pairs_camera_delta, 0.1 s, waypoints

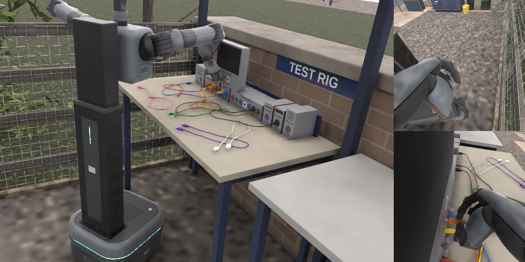R 134 -301 2169, 31 72 62, 22 58 -79, 0, tips 16 35 107, 25 55 109, 6 45 63, -14 43 56. L -623 -406 2200, -43 66 62, 37 -50 79, 18, tips 17 -22 108, 26 -71 109, 6 -44 74, -13 -41 66. Base. Camera 1568, 7 -91 -41

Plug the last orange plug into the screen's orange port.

R: position x=-6 y=+0 z=-3 rotation rx=-0.3 ry=+0.3 rz=+0.3 grip=+1 thumb thumb_x=+3 thumb_y=+4 thumb_z=-1 index index_x=-1 index_y=-6 index_z=-4 middle middle_x=+0 middle_y=+0 middle_z=+1 ring ring_x=+0 ring_y=-1 ring_z=+0 | L: position x=-1 y=-1 z=-1 rotation rx=+0.2 ry=+0.9 rz=+0.3 grip=-1 thumb thumb_x=+0 thumb_y=+0 thumb_z=+0 index index_x=+0 index_y=+0 index_z=+0 middle middle_x=+0 middle_y=+0 middle_z=+0 ring ring_x=+0 ring_y=+0 ring_z=-1 | base forward=+0 left=+0 turn_left=+0.0
